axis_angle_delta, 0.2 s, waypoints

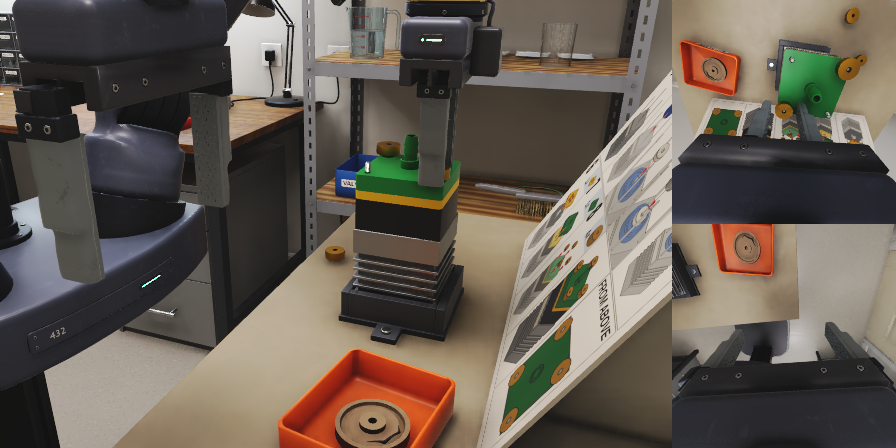R 450 -190 176, 0 0 -100, 9 -100 0, 110. L 544 47 161, 0 0 -100, -14 99 0, 34. Camera 691 -430 301, -42 83 -37, 89 46 0

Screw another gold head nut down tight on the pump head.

right position: 0.0 0.0 0.0; rotation: 0.07 -0.19 0.98 0.5
left position: 0.0 0.0 2.5; rotation: 0.01 0.01 1.00 5.3
